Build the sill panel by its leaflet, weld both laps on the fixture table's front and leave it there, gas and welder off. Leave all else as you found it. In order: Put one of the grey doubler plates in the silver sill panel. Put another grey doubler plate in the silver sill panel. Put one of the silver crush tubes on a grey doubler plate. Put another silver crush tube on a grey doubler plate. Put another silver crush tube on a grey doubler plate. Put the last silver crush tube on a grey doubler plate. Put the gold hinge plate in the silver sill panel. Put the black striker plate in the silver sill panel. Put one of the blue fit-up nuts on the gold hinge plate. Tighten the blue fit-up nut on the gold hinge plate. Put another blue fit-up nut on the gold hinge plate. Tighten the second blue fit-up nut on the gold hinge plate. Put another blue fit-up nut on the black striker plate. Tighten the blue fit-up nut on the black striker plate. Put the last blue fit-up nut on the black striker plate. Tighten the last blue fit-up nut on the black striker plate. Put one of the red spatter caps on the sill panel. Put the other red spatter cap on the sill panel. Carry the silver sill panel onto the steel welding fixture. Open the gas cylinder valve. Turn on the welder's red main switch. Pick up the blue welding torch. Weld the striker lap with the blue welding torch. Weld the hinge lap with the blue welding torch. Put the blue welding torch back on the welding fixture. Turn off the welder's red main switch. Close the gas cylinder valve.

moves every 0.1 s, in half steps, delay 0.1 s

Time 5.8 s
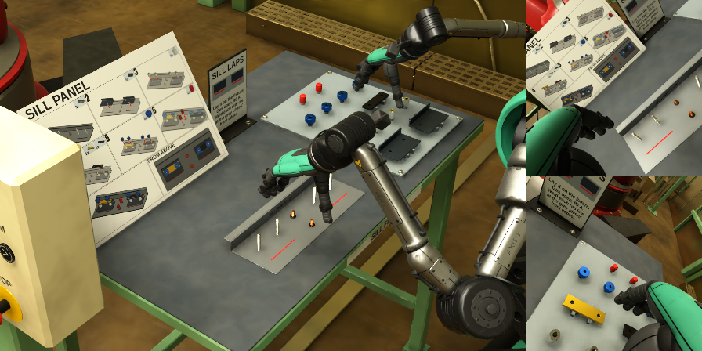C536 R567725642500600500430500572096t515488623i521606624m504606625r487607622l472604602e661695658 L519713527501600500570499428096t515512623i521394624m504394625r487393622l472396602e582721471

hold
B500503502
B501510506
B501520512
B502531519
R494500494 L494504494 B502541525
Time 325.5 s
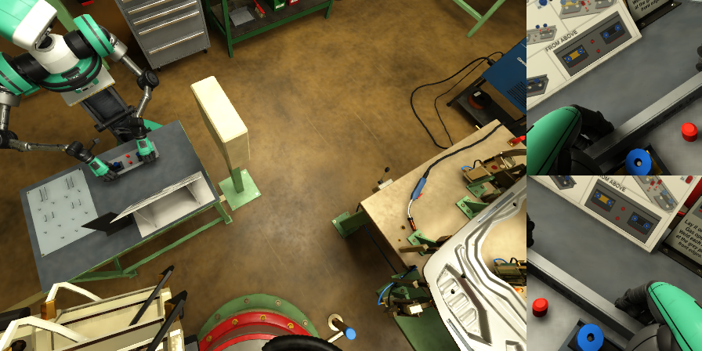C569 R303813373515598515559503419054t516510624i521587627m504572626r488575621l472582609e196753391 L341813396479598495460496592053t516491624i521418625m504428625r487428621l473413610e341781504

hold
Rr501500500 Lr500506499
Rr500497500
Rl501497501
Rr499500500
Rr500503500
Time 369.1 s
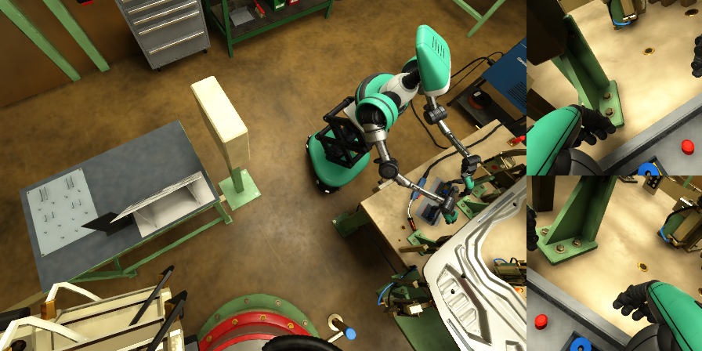C569 R773834321507598520584505445086t515496624i521597625m504597625r487598621l472598606e677785369 L800834356480597489430493571086t515504624i521403625m504403625r487402621l472402605e771794461

R435436547e414524487 L443430559
R420432543494500496500 L453430568495504493500
R414434532485502489500 L473434570488508481500
R408436519478504483500 L493438575484512472500
R404436510474506480500 L502438577482512468500
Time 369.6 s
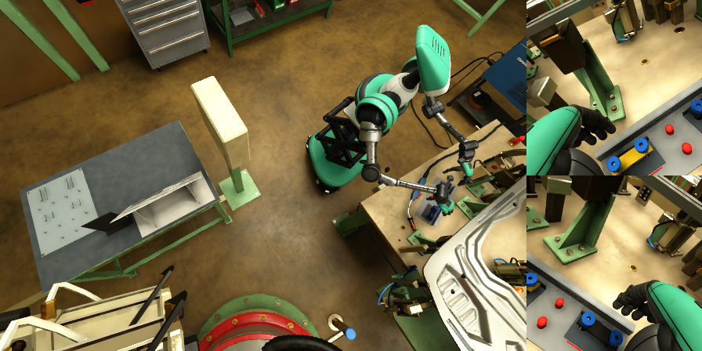C569 R756818330511598515583499444086t515496624i521597625m504597625r488598621l472598606e654791366 L790817370485598485431501573086t515504624i521403625m504403625r487402621l472402605e775799476

R401434503472506479500 L509438579481512467500
R400436501469506478500 L511438578480512467500
R400438501469506478500 L514440579480514467500
R401438503469506478500 L514440579480512469500
R411442501472506481500 L513444571483512470500e512466606
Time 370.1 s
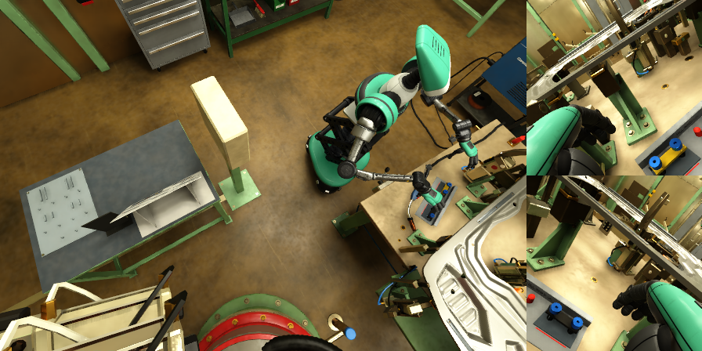C569 R733802330529595488577469444086t515496624i521597625m504597625r488598621l472598606e622790371 L793802388510594468444532576086t515504624i521403625m504403625r487402621l472402605e779799501

R425450502476504484500 L509452561485510474500e509462594
R450468500483502490500 L506468541490508482500
R476486499 L503486518494504492500
hold
hold
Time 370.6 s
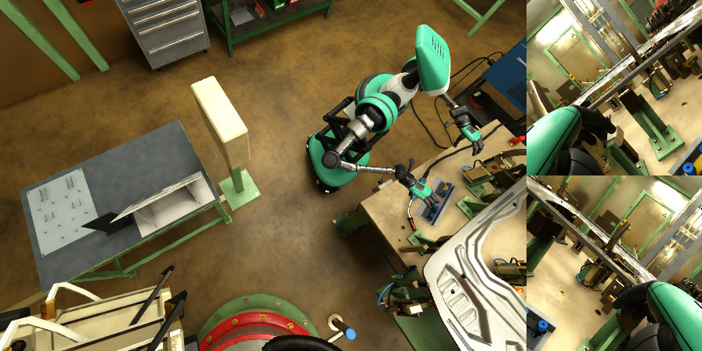C569 R718791331540587471571451449086t515496624i521597625m504597625r488598621l472598606e602783379 L796792401524587456457550575086t515504624i521403625m504403625r487402621l472402605e781792520

hold
hold
hold
R498500501
hold
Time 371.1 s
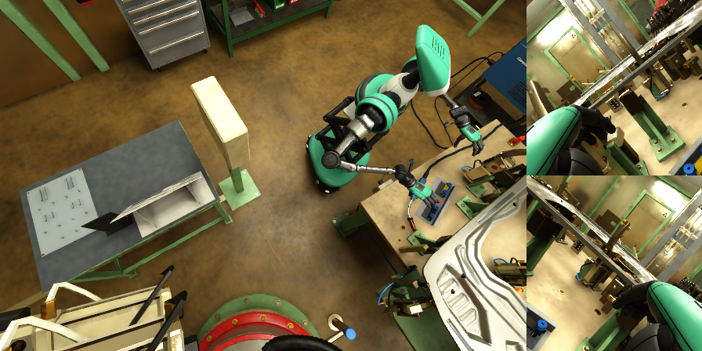C569 R718791330539587471571451449086t515496624i521597625m504597625r488598621l472598606e602783379 L796792401524587456457550575086t515504624i521403625m504403625r487402621l472402605e781792520

hold
hold
R500496500499500498500 L500496500
R500488500e501496506 L498488501e495494498
R498476501e503486507 L499476503e488488497
R498464501e503474507 L499464503e484476498
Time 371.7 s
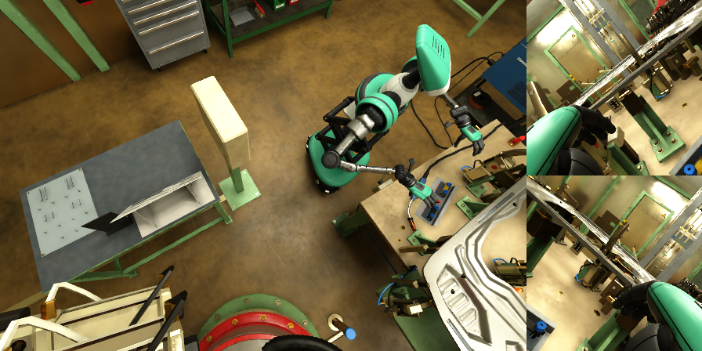C569 R718790330540587471570450449086t515496624i521597625m504597625r488598621l472598606e602783380 L796790401524587456457550575086t515504624i521403625m504403625r487402621l472402605e780792520

R498460501e503468507 L499460503e486468497
R500452500e504460505 L500452500e488462497
R500444500e503456503 L500446500e489458494
R500444500e503454503 L500444500e490456496
R498446501e502454504 L500446500499500498500e490456498
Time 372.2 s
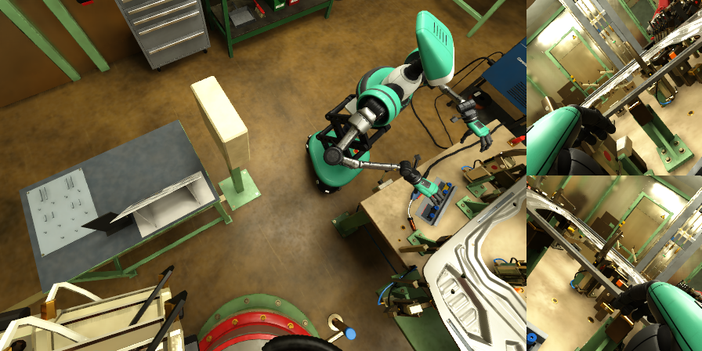C569 R717778330540587471570450449086t515496624i521597625m504597625r488598621l472598606e603774381 L796778401524587456457550575086t515504624i521403625m504403625r487402621l472402605e777784519

R499452503e502458506 L500454500e491458499
R500458500e502460506 L501460502e489458500
R502460499e502460506 L500458500e489458500
R500456500e502456506 L500456500e491456499
R500454500e502456504 L500454500e492456497
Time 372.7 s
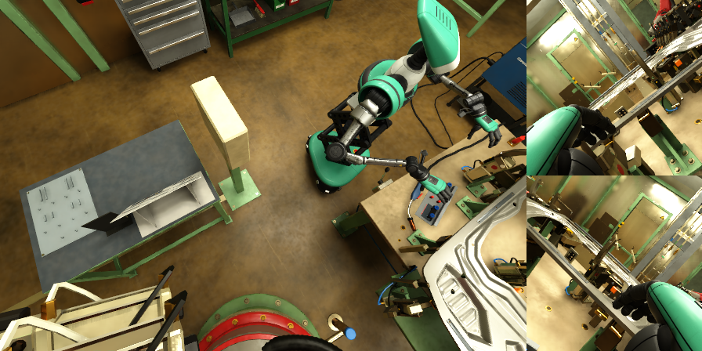C569 R717766330540587471571450449086t515496624i521597625m504597625r488598621l472598606e604763382 L796766401525586456457551575086t515504624i521403625m504403625r487402621l472402605e775773519

R500456500e502456504 L498456501e493458499
R500458500e502458504 L500458500e493458499
R500460500e501460506 L500460500e493458499
R500456500e502458506 L500458500e493458499
R500458500e502458506 L500458500e493458499
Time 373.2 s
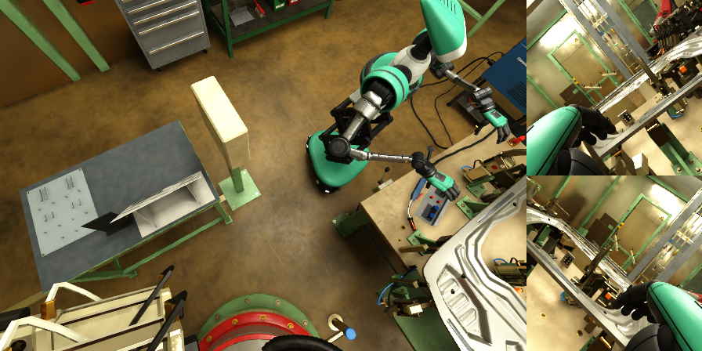C569 R717755330540587471570450449086t515496624i521597625m504597625r488598621l472598606e604752383 L796756401525586456457551575086t515504624i521403625m504403625r487402621l472402605e773762518

R500456500e502456504 L500456500501500502500e493458499
R500456500e502456504 L500456500e495456498
R500454500e502456504 L500454500e495456498
R500458500e502456504 L500456500e493456499
R500460500e502456504 L500458500e491458499
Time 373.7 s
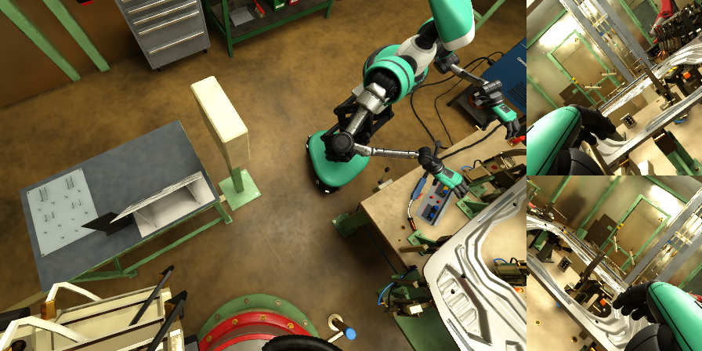C569 R717744330540587471570450449086t515496624i521597625m504597625r488598621l472598606e605741383 L796744401524587456457550575086t515504624i521403625m504403625r487402621l472402605e771751518

R500458500e502456504 L500458500e493458499
R500458500e502458504 L500458500e493458499
R500458500e502458504 L501458502e493458499
R500456500e503456501 L501456502e495458498
R500458500e503458501 L500460500e495460498
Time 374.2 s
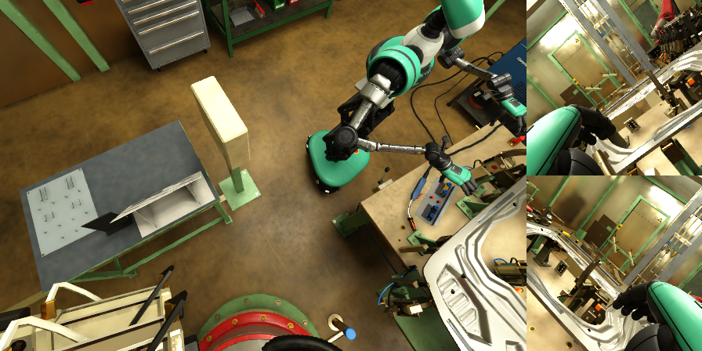C569 R717733330540587471570450449086t515496624i521597625m504597625r488598621l472598606e605731384 L796734401524587456457550575086t515504624i521403625m504403625r487402621l472402605e770741517

R500464500e502462504 L500464500e492464497
R500472500e501466506 L500474500e489468500
R500482500e502476504 L500482500e491478499
L500492500e495492498
Le497502497
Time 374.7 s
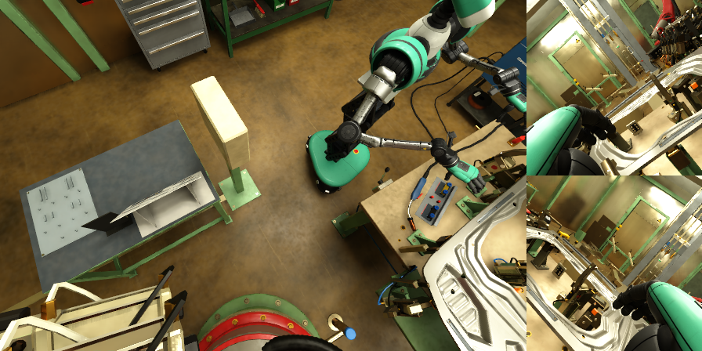C569 R717726330540587471571450449086t515496624i521597625m504597625r488598621l472598606e605721385 L796726401524587456457550575086t515504624i521403625m504403625r487402621l472402605e768732517

hold
hold
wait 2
B500501501
B498504503
B496508507
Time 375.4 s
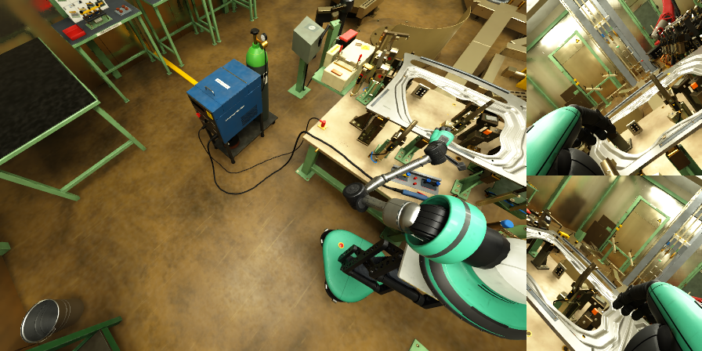C566 R792699318517587547528450582086t515496624i521597625m504597625r488598621l472598606e772694194 L702699372535587536440550437086t515504624i521403625m504403625r487402621l472402605e598705311

B494513511
B493518515
B491523519
B489527523
B487531526
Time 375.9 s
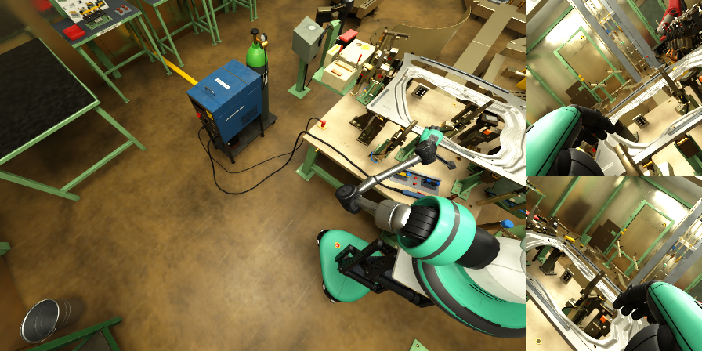C566 R781699324514587547525450583086t515496624i521597625m504597625r488598621l472598606e766694200 L689699374533587537443550435086t515504624i521403625m504403625r487402621l472402605e588705310

B485535529
B483538532
B482541535
B481544537
B480547539
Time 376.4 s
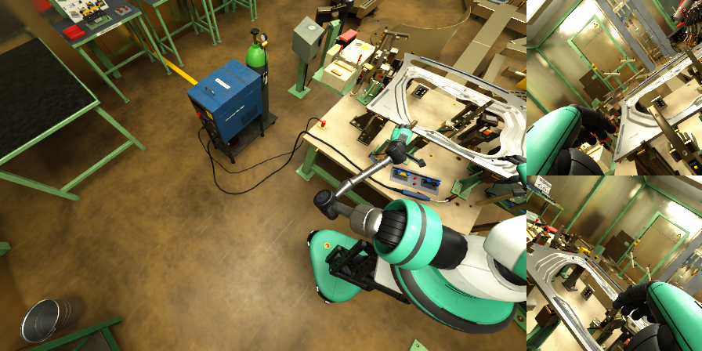C566 R753699337510587549516450585086t515496624i521597625m504597625r488598621l472598606e750694212 L656699378529587541450550429086t515504624i521403625m504403625r487402621l472402605e562705303

B478549541
B477550543
B477551543
B477552544
R500498498 B477553544
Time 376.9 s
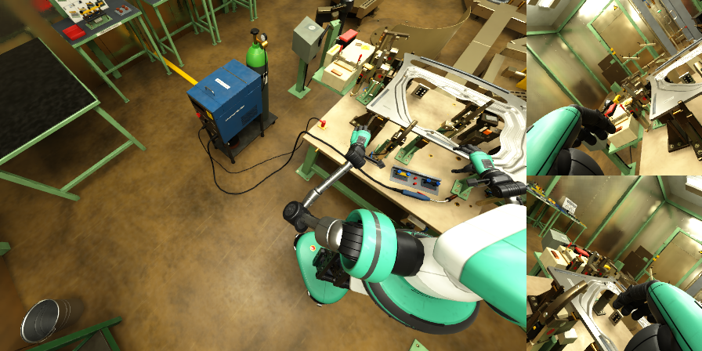C566 R711699351503587549504451587086t515496624i521597625m504597625r488598621l472598606e727694227 L609699378523587544461550423086t515504624i521403625m504403625r487402621l472402605e527705290

B476552544
B477552543
B477551543
B479549542
B479547540
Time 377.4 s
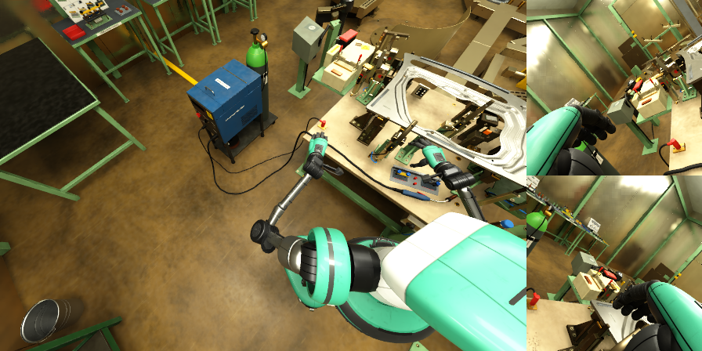C566 R665699359495587549490451586086t515496624i521597625m504597625r488598621l472598606e700694239 L560699370516587547473550418086t515504624i521403625m504403625r487402621l472402605e493705270

B480545538
B481542535
B483539533
B485536530
B486533527
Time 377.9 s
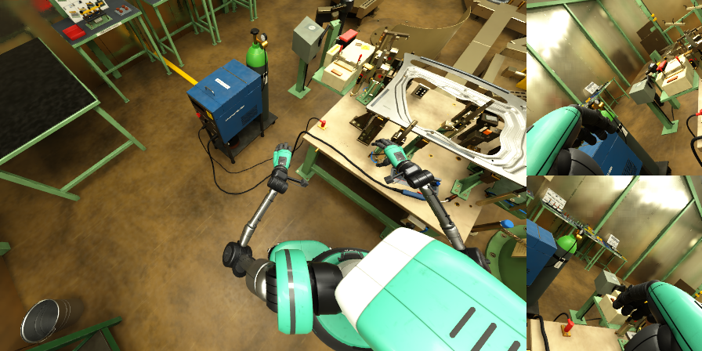C566 R625699360489587548479450584086t515496624i521597625m504597625r488598621l472598606e676694245 L520699357510587549484550415086t515504624i521403625m504403625r487402621l472402605e466705250

B488528524
B490524521
B492519517
B494515512
B496510508
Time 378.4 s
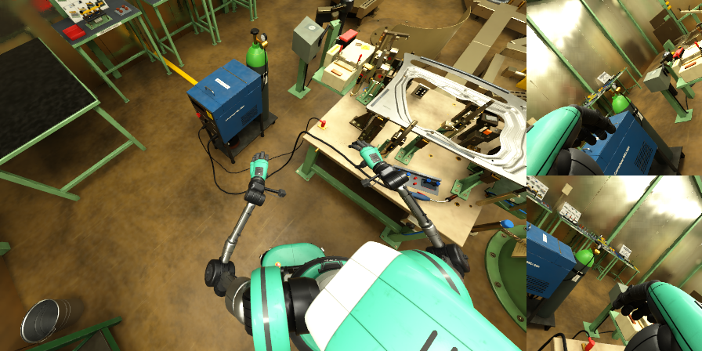C566 R601699358485587547473450582086t515496624i521597625m504597625r488598621l472598606e660694248 L496699346506587550491550414086t515504624i521403625m504403625r487402621l472402605e452705235

B498506504
B499504502
B502507501
B505514501
B507522501
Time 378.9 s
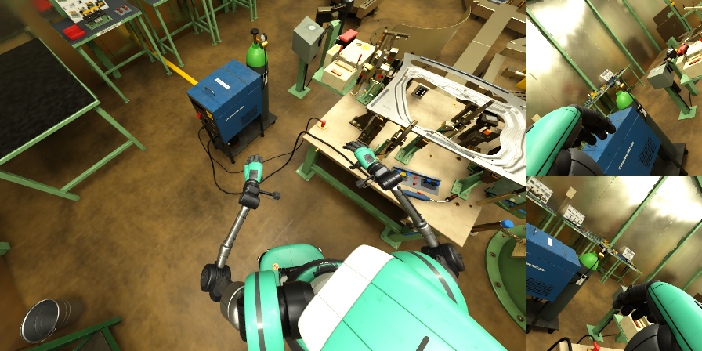C566 R596699357484587547471450582086t515496624i521597625m504597625r488598621l472598606e656694248 L491699344505587550492550414086t515504624i521403625m504403625r487402621l472402605e448705232

B509529502
B511536503
B513543504
B515549504
B517554505
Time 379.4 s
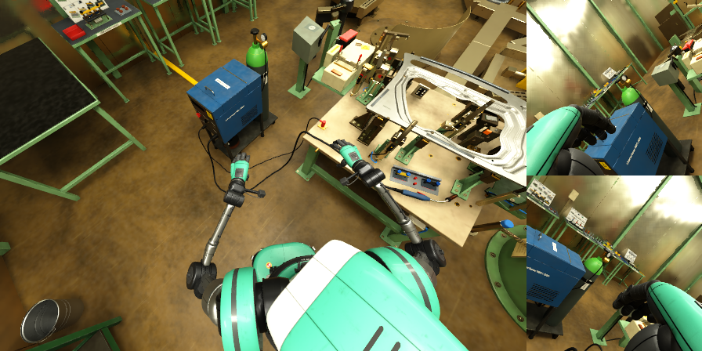C566 R579699361483587547471450582086t515496624i521597625m504597625r488598621l472598606e640694252 L474699347504587550493550414086t515504624i521403625m504403625r487402621l472402605e432705235

B519559505
B520564506
B521568506
B521571506
B522573506
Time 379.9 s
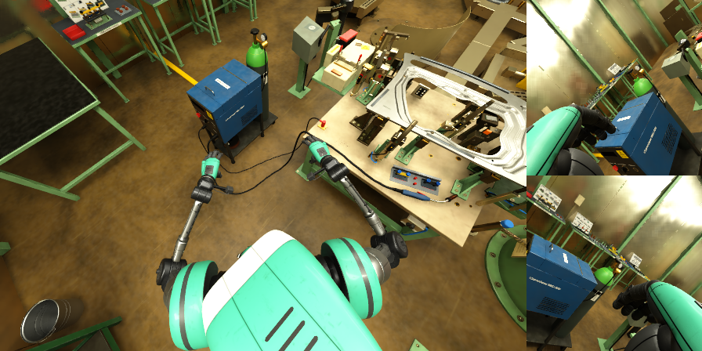C566 R545699367483587546469450581086t515496624i521597625m504597625r488598621l472598606e608694259 L441699351503587550495550414086t515504624i521403625m504403625r487402621l472402605e400705238

B523574506
B523575506
B523575506
B522574507
B522572507
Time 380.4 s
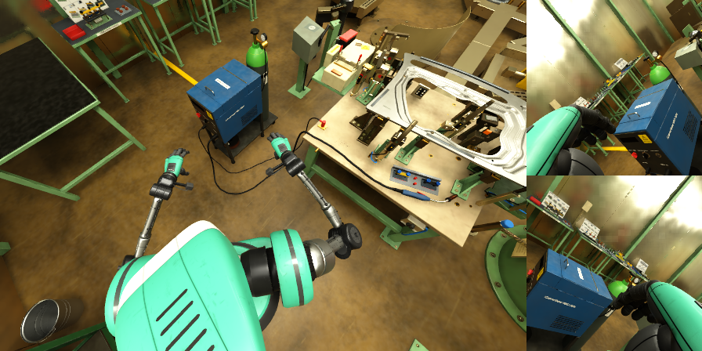C566 R503699374482587546467450580086t515496624i521597625m504597625r488598621l472598606e569694267 L400699355503587550496550413086t515504624i521403625m504403625r487402621l472402605e362705241

B521570506
B521566505
B519562505
B518558505
B516553505
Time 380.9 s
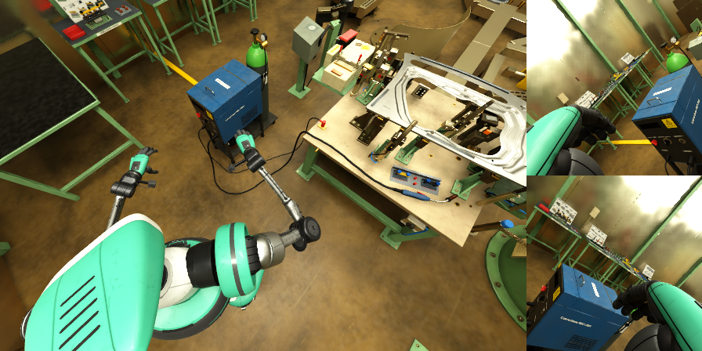C566 R464699379481587546466450580086t515496624i521597625m504597625r488598621l472598606e533694274 L361699358502587550498550413086t515504624i521403625m504403625r487402621l472402605e326705244

B515547504
B512540503
B510534503
B508526503
B507519502
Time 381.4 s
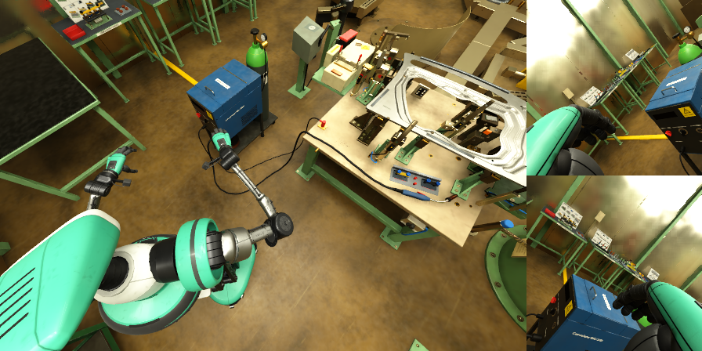C566 R439699382481587545464451579086t515496624i521597625m504597625r488598621l472598606e509694278 L335699360501587550500550413086t515504624i521403625m504403625r487402621l472402605e302705245

B504512501
hold
hold
hold
hold
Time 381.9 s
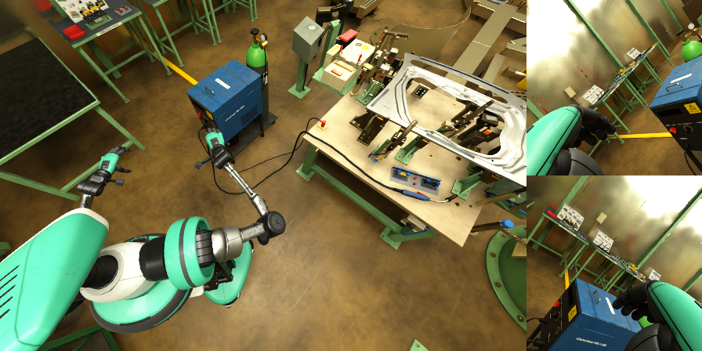C566 R432699383480587545464451579086t515496624i521597625m504597625r488598621l472598606e503694279 L329699360501587550500550413086t515504624i521403625m504403625r487402621l472402605e296705245

hold
hold
hold
B502504498
B506509495
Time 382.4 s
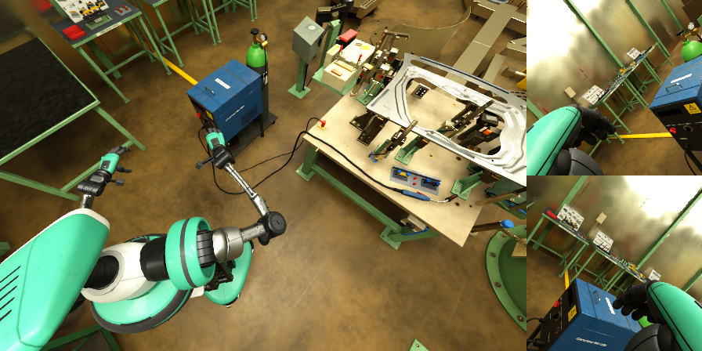C566 R433699383480587545464450579086t515496624i521597625m504597625r488598621l472598606e503694279 L330699360501587550500550413086t515504624i521403625m504403625r487402621l472402605e296705245

B510515491
B513520488
B517526484
B521531481
B524536478
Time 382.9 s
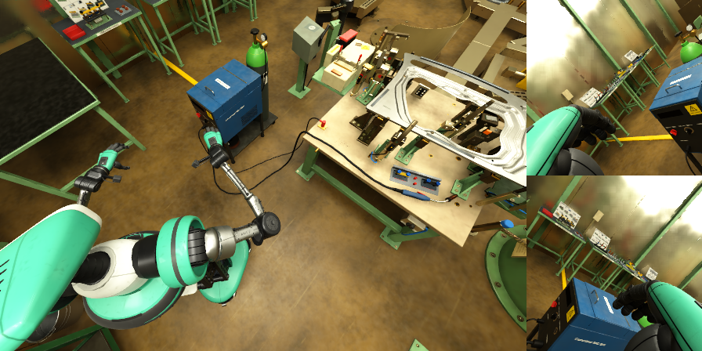C566 R429699384481587546467450580086t515496624i521597625m504597625r488598621l472598606e495694279 L325699366502587550497550413086t515504624i521403625m504403625r487402621l472402605e288705252

B527541475
B530546473
B534550470
B536553468
B539556466
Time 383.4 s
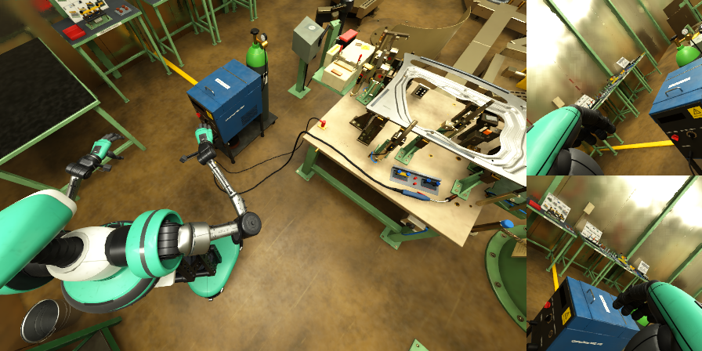C566 R418699391485587548474450583086t515496624i521597625m504597625r488598621l472598606e475694280 L314699381506587550489550414086t515504624i521403625m504403625r487402621l472402605e266705271

B540559464
B542562462
B543564461
B544565461
B545565461
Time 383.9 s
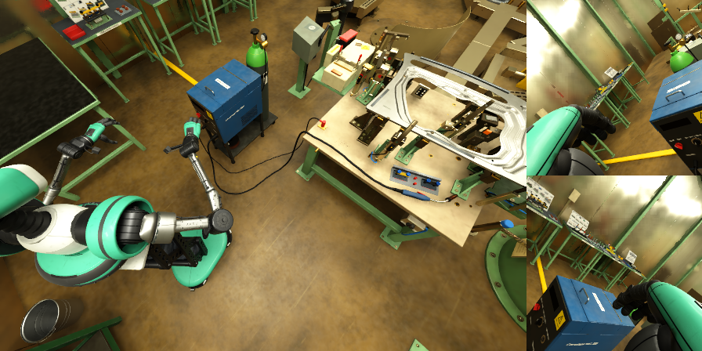C566 R404699402492587549485450585086t515496624i521597625m504597625r488598621l472598606e446694284 L299699406513587548478550416086t515504624i521403625m504403625r487402621l472402605e238705302

B545565461
B545565461
B544564461
B543563461
B542562462
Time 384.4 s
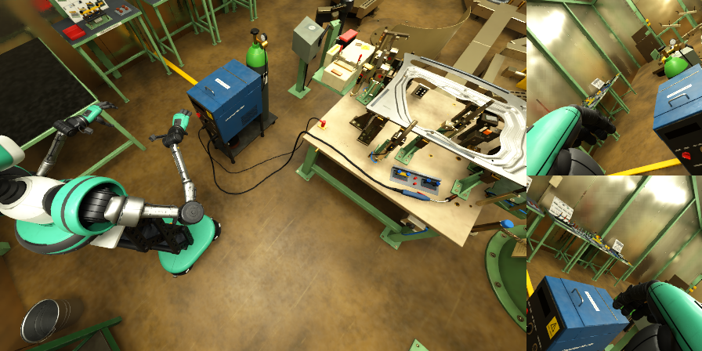C566 R390699416499587550497450587086t515496624i521597625m504597625r488598621l472598606e416694294 L286699434519587546467550420086t515504624i521403625m504403625r487402621l472402605e212705340

B540560464
B538556466
B536553468
B534549470
B531545473
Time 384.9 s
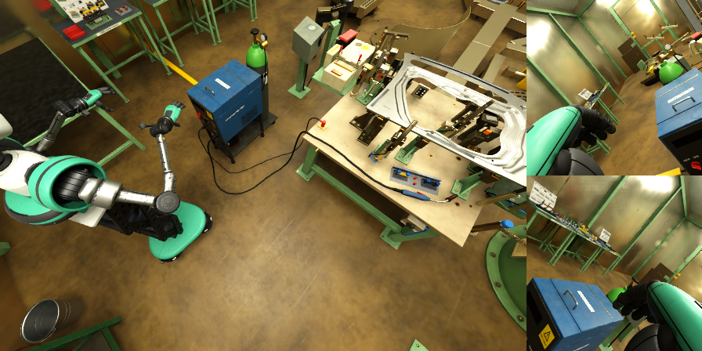C566 R379699430505587549507450587086t515496624i521597625m504597625r488598621l472598606e390694305 L278699461525587543458550424086t515504624i521403625m504403625r487402621l472402605e193705376

B527541476
B524537479
B520531481
B517525484
B513520488
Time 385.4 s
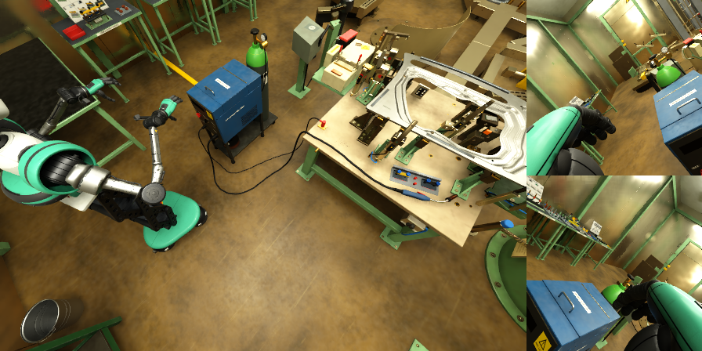C566 R372699440509587549515451586086t515496624i521597625m504597625r488598621l472598606e373694315 L275699480529587541452550428086t515504624i521403625m504403625r487402621l472402605e183705402

B509515492
B505509495
B503504497
B503506494
B505513488
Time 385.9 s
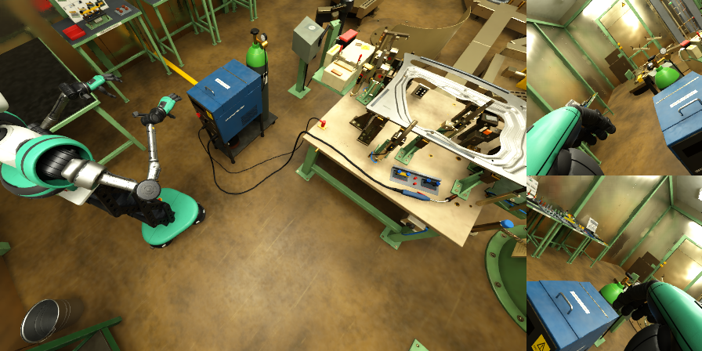C566 R371699444510587548517451585086t515496624i521597625m504597625r488598621l472598606e368694318 L274699486530587540449550430086t515504624i521403625m504403625r487402621l472402605e180705411

B508522479
B512529472
B516537464
B520544458
B522550451
